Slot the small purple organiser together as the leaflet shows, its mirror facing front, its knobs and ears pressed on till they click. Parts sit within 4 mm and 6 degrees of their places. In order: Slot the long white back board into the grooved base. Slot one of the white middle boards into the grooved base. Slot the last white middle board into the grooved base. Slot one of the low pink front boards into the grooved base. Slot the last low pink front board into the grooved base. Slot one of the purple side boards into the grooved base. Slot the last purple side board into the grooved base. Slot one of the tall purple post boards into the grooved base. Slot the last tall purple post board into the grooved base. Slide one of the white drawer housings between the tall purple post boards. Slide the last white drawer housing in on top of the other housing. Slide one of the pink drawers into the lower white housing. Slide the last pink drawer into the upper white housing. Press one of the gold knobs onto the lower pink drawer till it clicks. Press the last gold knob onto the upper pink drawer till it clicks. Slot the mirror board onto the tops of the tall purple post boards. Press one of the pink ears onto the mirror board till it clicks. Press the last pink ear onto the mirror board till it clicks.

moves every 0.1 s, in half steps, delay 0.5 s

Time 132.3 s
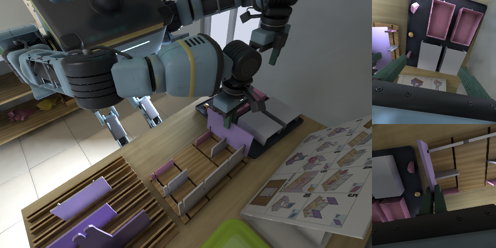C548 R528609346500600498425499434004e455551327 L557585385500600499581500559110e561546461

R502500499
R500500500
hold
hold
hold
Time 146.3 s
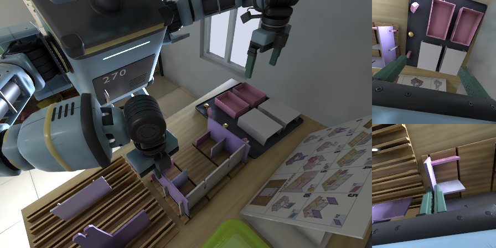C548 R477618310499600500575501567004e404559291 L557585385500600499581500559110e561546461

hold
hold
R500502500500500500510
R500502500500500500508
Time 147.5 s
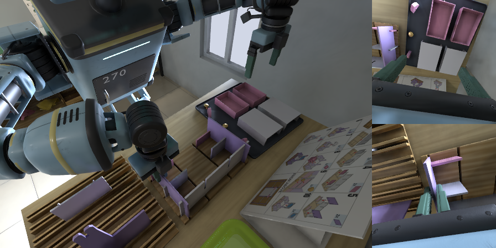C548 R477621310499600500575501567012e404561291 L557585385500600499581500559110e561546461

hold
R500498500500500500510
R500478500
R499456498500504500500
R496448491500514500500
R493454480502528499500e482472499
R487474470500548497500
R482494461500564497500
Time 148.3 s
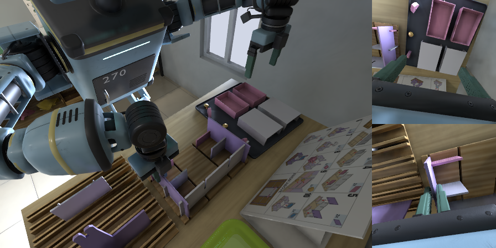C548 R477620310499600500575501567012e403560291 L557585384500600499581500559110e561546461

R479504453502572499500
R478504451500574497500
R479504453500574497500
R479504453500574497500e470494497
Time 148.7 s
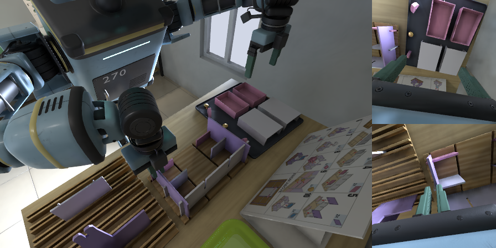C548 R476610307500600500584500554021e400555290 L557585385500600499581501559110e561546461

R479502453499574498500
R479502453499574498500
R480502455499570498500
R481502459499564498500
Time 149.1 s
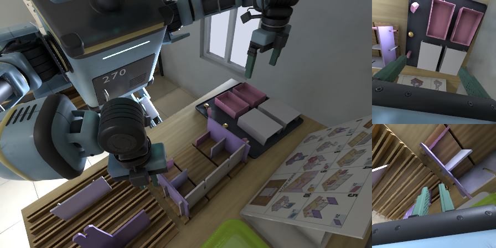C548 R471610297502600500600498504022e393556289 L557585384500600499581501559110e561546461

R486502468499548498500
R491502479499532498500
R497500490500516500500
hold
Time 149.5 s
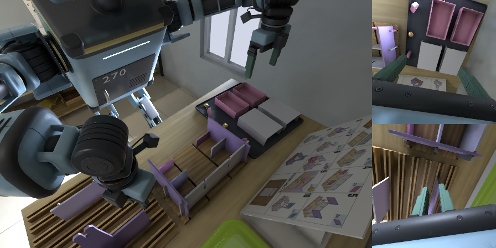C548 R467611287503600498587496451022e388556289 L557585385500600499581501559110e561546461

hold
hold
R498520501
R498540501499500498500
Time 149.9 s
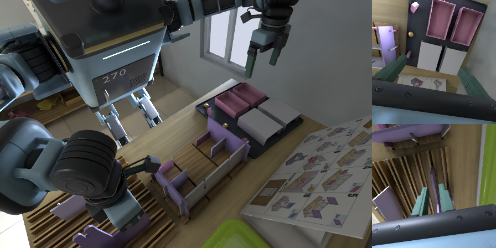C548 R464611281503600496566495425022e386556289 L557585385500600499581501559110e561546461

R500550500
R502542499
R500526500
hold
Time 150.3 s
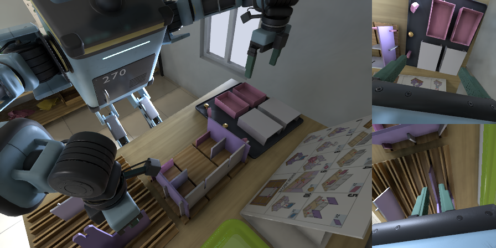C548 R464613281503600497566495425022e386557289 L557585385500600499581501559110e561546461

hold
hold
R500500500500500500478
hold
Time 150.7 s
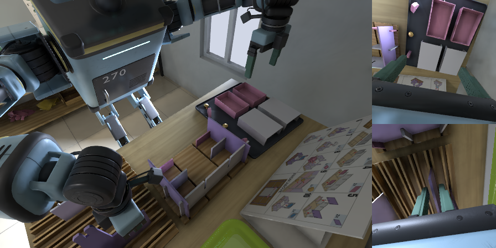C548 R464621281504600496566495425022e386561289 L557585384500600499581500559110e561546461

hold
hold
hold
hold
R500474500e498480501
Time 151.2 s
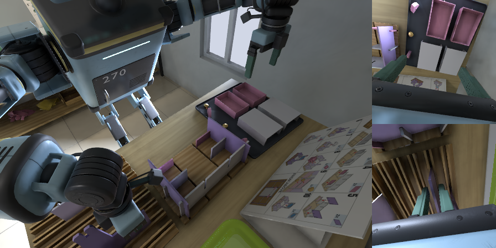C548 R464621281504600496566495425006e386561289 L557585385500600499581500559110e561546461

R500444500
R500406500
R502388503498498501500
R513388513498490501500
R523410530501476502500
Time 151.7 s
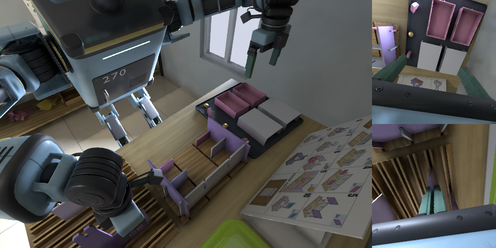C548 R464620281504600496566495425004e386559289 L557585384500600499581500559110e561546461

R541444554502458503500
R557476575501444502500e557478509
R564496587501436502500
R565500589501434502500
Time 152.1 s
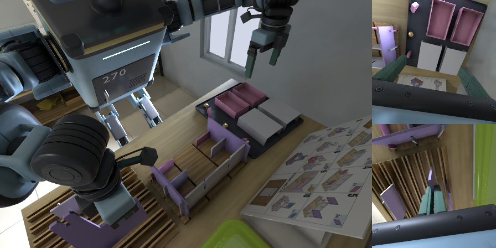C548 R465598282504600496568494427004e387550290 L557585385500600499581500559110e561546461

R565502589501432502500
R565502589501434502500
R565502589500434503500
R564502587500434503500e582492535
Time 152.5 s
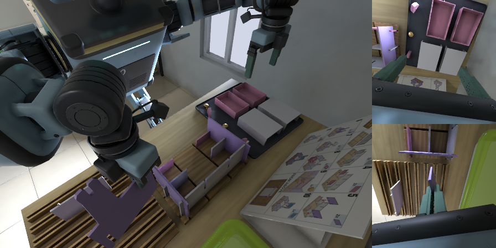C548 R476590297504600498591496458004e398546292 L557585385500600499581500559110e561546461

R564500587501434502500
R563500586500436500500
R558502579498440501500
R549504568498448501500
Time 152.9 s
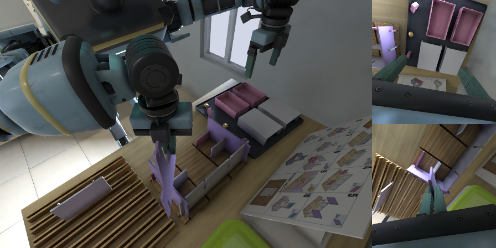C548 R490591316502600500600498508004e416546297 L557585384500600499581500559110e561546461

R534510545500466500500
R517516522500484500500
R505512506500494500500
R501504502
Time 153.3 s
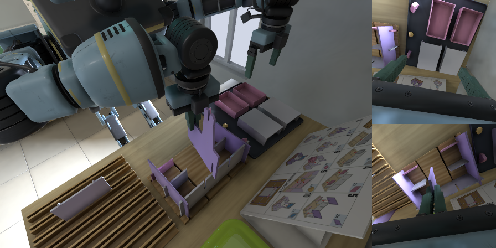C548 R504591334500600500585500553004e433546306 L557585384500600499581500559110e561546461

hold
hold
R499508498
R500516497
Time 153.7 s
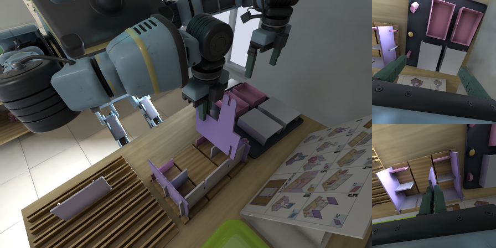C548 R508593340499600500575501566004e439547310 L557585384500600499581500559110e561546461

R502522499
R500526500
R498534501
R500540500
R500544500
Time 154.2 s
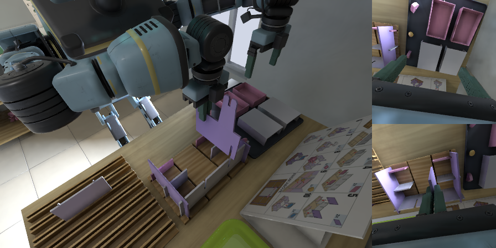C548 R508595340499600500575501566004e439548310 L557585385500600499581500559110e561546461

R500544500
R500544500
R500544500
R500540500
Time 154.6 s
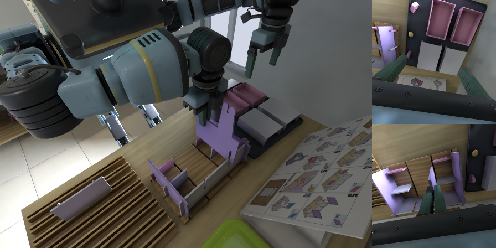C548 R508601340499600500575501566004e439552309 L557585385500600499581501559110e561546461

R500534500
R500520500
hold
R500500500
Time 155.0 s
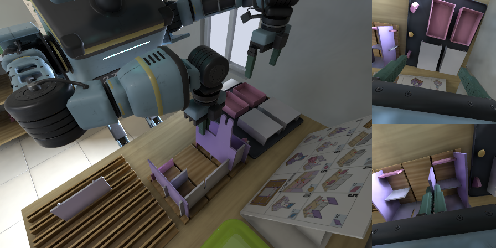C548 R509611340499600500575501566004e439557308 L557585385500600499581500559110e561546461

hold
hold
R500502500
R500506500
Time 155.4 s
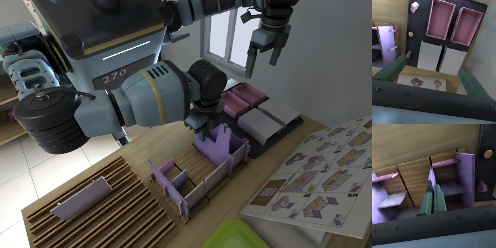C548 R509617340499600500575501566004e439560308 L557585384500600499581500559110e561546461

R500510500
R500510500
R501510502
R501512502
R501512502
R500508500
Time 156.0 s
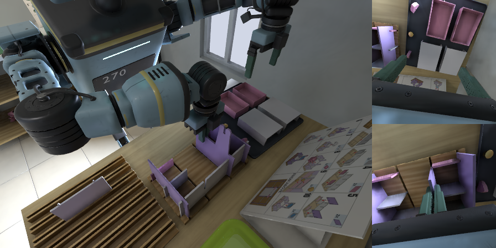C548 R509618340499600500575501566004e439560308 L557585385500600499581500559110e561546461

hold
hold
R502502499500500500510
R502502499500500500508
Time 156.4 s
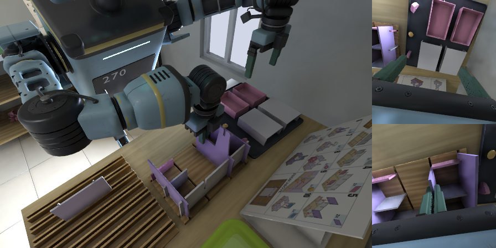C548 R509621340499600500575501566004e440562308 L557585385500600499581500559110e561546461

hold
hold
hold
hold
R500476500500500500510e497480500
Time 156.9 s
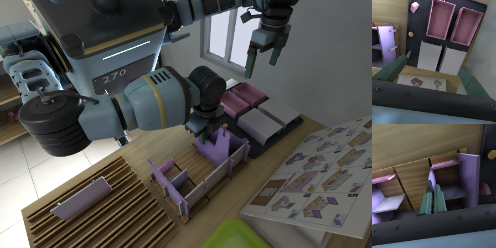C548 R509621340499600500575501566012e440562309 L557585385500600499581500559110e561546461

R496454498500502500500
R483446485500510500500
R469456469502520499500
R446472446500534497500
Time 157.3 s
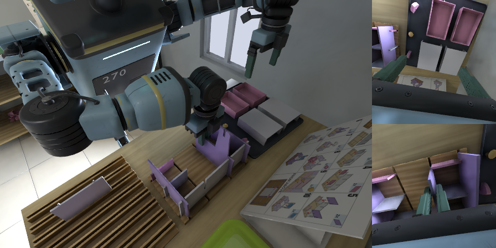C548 R509621340499600500575501566012e440562309 L557585385500600499581500559110e561546461

R427492427502548499500
R420502418502554499500
R419502413502554499500e403496456
R423502413500554500500
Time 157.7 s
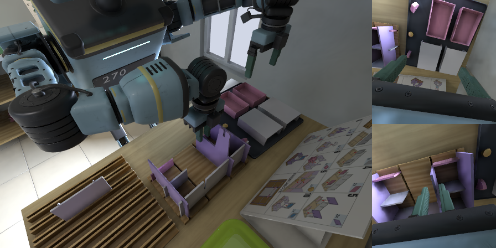C548 R507612338499600500578501562022e436556306 L557585385500600499581501559110e561546461

R428502409500554500500
R430502405499554498500
R435502401499554498500
R441502399499556498500e430500491
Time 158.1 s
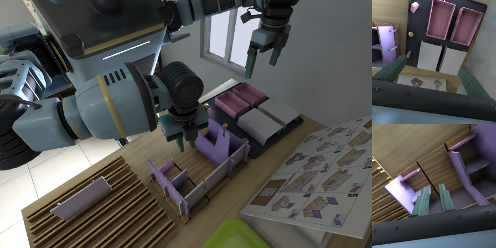C548 R491610322502600500595498531022e416555295 L557585384500600499581501559110e561546461

R445504398500554500500e439498496
R450502395499554498500
R453502392499554498500
R458504396499552498500
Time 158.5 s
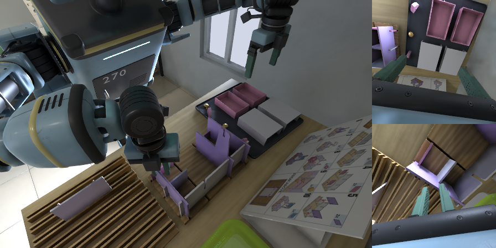C548 R475610303503600499600497491022e396556290 L557585384500600499581501559110e561546461

R463500405499546498500
R471500426497536500500
R482500453498524501500
R490500477
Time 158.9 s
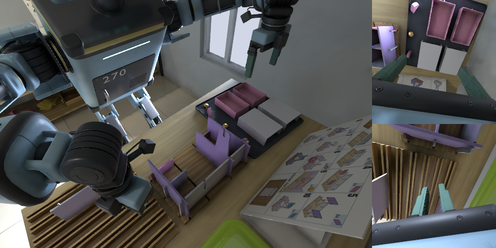C548 R464611280504600498588495452022e385557289 L557585385500600499581501559110e561546461

hold
hold
hold
R500520500
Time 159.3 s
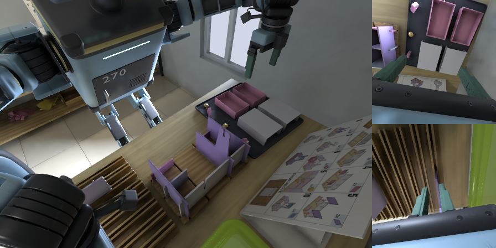C548 R456611262504600496568495427022e382558289 L557585384500600499581500559110e561546461

R500542500500502500500
R500550500
R502542499
R502524499
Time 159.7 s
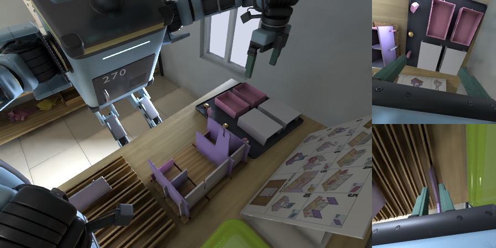C548 R456611261503600496567495426022e382558289 L557585385500600499581500559110e561546461

R500508500
Re500492500
hold
hold
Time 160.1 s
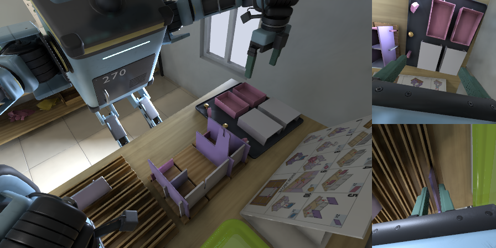C548 R456620260503600496566495425022e382562289 L557585384500600499581500559110e561546461

R500500500500500500478
hold
hold
hold
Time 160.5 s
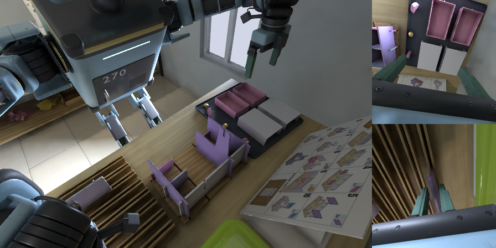C548 R456621260503600496566495425022e382561289 L557585385500600499581500559110e561546461

hold
hold
R500476500
R501452504500498500500
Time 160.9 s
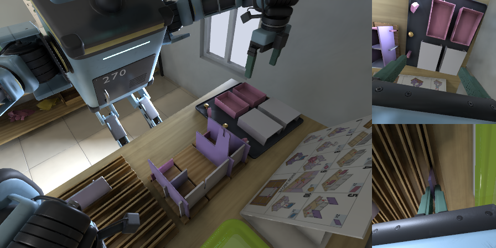C548 R456621260503600496566495425004e382561289 L557585385500600499581501559110e561546461

R503434518500490500500
R508432537500478500500
R516440563500460500500
R520458585501446502500
R524466595502440503500
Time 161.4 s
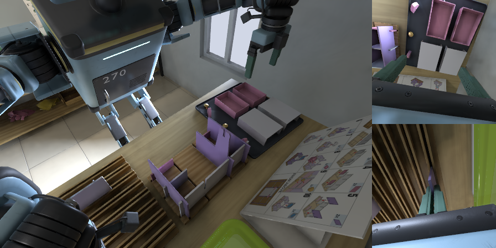C548 R456616261503600496566495425004e382559289 L557585384500600499581500559110e561546461

R528466597502438503500e524480502
R533466596500438503500e532476503
R540464595500438503500e544474504
R545466589502438503500
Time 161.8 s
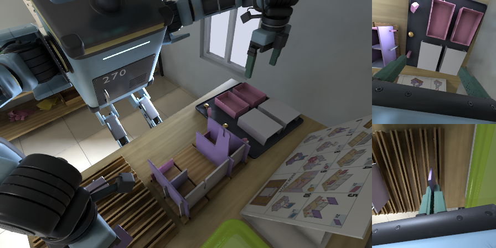C548 R459604273504600497584495446004e381555289 L557585385500600499581500559110e561546461

R551464584501438502500
R559466581501438502500
R564466577500438503500
R566466573500440503500
